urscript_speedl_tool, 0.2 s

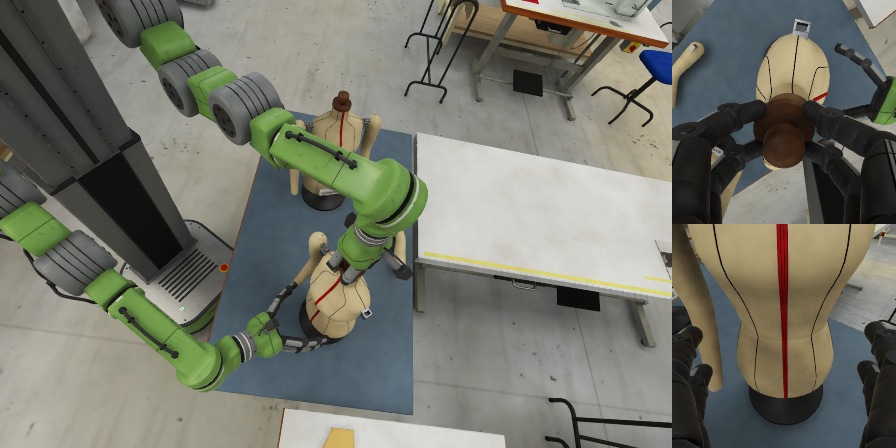R 46 813 182, 79 36 50, 54 -1 -84, 126, tips 18 -74 147, 18 74 147, -18 74 147, -18 -74 147. L 127 593 235, 2 100 1, -75 2 -67, 26, tips 19 21 145, 18 -21 145, -18 -22 145, -18 22 145. Base. Camera 1049, 13 87 47, 99 -15 0

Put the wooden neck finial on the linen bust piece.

speedl(in_tool([-0.003, 0.002, 0.019, 0.00, 0.00, 0.00]), a=5) # right
rq_move(0) # right
set_thumb([0.000, 0.000, 0.000]) # right
set_index([0.000, 0.000, 0.000]) # right
set_middle([0.000, 0.000, 0.000]) # right
set_ring([0.000, 0.000, 0.000]) # right
speedl(in_tool([0.002, 0.001, 0.005, -0.04, 0.00, 0.00]), a=5) # left
rq_move(233) # left
set_thumb([0.003, 0.021, 0.020]) # left
set_index([0.005, -0.030, 0.030]) # left
set_middle([0.005, -0.026, 0.030]) # left
set_ring([0.000, 0.025, 0.035]) # left
set_base([0.000, 0.000, 0.00])
